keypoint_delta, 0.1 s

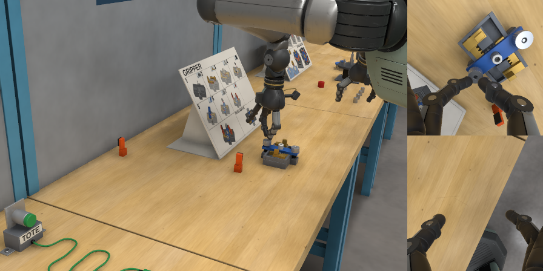R 536 474 1574, -1 92 39, 100 0 3, 89, tips 0 -54 146, 23 103 129, 0 53 147, -23 102 129. L 219 536 1373, -2 100 -1, 34 0 -94, 7, tips 0 13 144, 23 -99 132, 0 -11 146, -23 -99 132. Base. Camera 619, 1 37 93, 100 -4 0

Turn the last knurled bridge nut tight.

R500500500496500500505500500t500500500i500499500m500500500r500500500 L500507500497499507502499494t500499501i500497497m500501501r500497497 B500500500
